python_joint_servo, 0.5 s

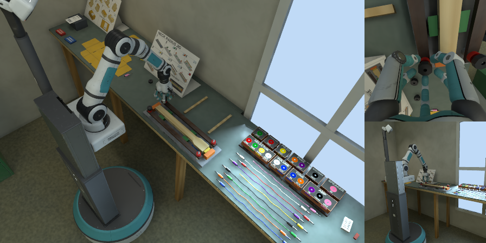R joints -1 30 113 0 36 -116, 544 12 91, 0 0 -100, -47 88 0, 43, tips 0 -30 146, 29 -9 147, 17 24 146, -18 24 146, -29 -9 147. Torso joints 754. Base. Camera -278 -961 1446, 45 43 -78, 73 -69 3
arm.servo_j([-0.025, 0.530, 1.978, -0.006, 0.632, -2.030])
arm.gripper.move(0.043)
arm.move_thumb(0.000, -0.030, 0.146)
arm.move_index(0.029, -0.009, 0.147)
arm.move_middle(0.017, 0.024, 0.146)
arm.move_ring(-0.018, 0.024, 0.146)
arm.move_little(-0.029, -0.009, 0.147)
torso.move(0.754)
base.move(0.000, 0.000, 0.000)

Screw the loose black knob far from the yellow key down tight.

arm.servo_j([-0.024, 0.535, 1.977, -0.003, 0.629, -2.036])
arm.move_thumb(0.000, -0.029, 0.146)
arm.move_middle(0.018, 0.024, 0.146)
arm.move_ring(-0.018, 0.025, 0.146)
